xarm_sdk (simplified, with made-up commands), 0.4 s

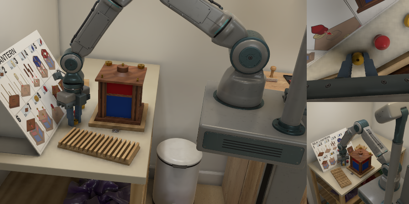R 601 77 13, -1 0 -100, -38 -92 0, 23. Base. Camera 171 1045 619, 14 -89 -44, -98 -20 8
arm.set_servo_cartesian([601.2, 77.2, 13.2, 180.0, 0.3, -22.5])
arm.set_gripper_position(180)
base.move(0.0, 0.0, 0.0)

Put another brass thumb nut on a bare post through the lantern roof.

arm.set_servo_cartesian([601.4, 76.9, 17.9, 179.9, 0.2, -22.6])
arm.set_gripper_position(0)
